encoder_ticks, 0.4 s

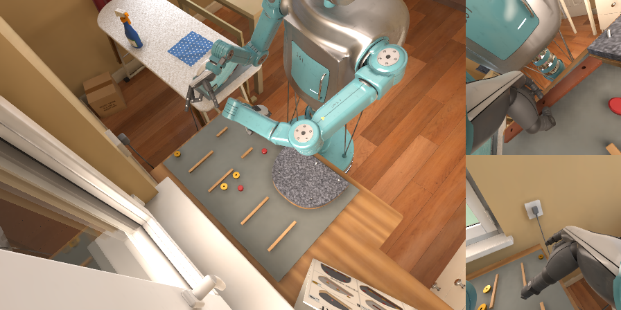R joints 22 14 -11 130 15 -75 73, 544 -136 182, 41 71 -58, 86 -50 0, 72, tips 15 -12 123, 15 105 124, 6 44 75. L joints 80 6 -91 79 107 -89 -102, 365 -15 33, 0 -1 -100, 99 12 0, 11, tips 18 -28 106, 18 -65 108, 6 -44 65. Torso joints 241. Base. Camera 730 547 1043, -17 -45 -88, -82 55 -12
2304,2203,1927,3525,2223,1199,2875,72,15,-12,123,15,105,124,6,44,75,2961,2113,1008,2944,3267,1033,892,11,18,-28,106,18,-65,108,6,-44,65,241,0,0,2048

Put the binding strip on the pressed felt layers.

2304,2203,1926,3525,2223,1200,2875,71,15,-12,123,15,105,124,6,43,75,3006,2124,1054,2993,3305,990,947,0,18,-31,105,19,-60,106,6,-45,63,241,0,0,2048
